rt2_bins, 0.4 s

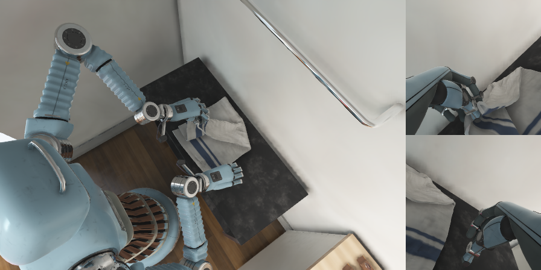R 503 -90 74, 0 0 -100, 98 -22 0, 35, tips 16 63 127, 25 115 127, 6 115 127, -11 116 122, -28 118 106. L 534 149 137, 9 -2 -100, -98 19 -10, 0, tips 16 -77 124, 28 -90 128, 8 -92 128, -11 -90 122, -28 -93 106. Camera 328 -191 1015, 20 29 -94, 83 -55 0

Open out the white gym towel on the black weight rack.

0 113 159 124 129 128 116 172 128 128 128 128 128 128 128 128 128 128 128 128 128 128 128 128 128 131 128 128 126 255 128 128 128 128 128 128 128 128 128 128 128 128 128 128 128
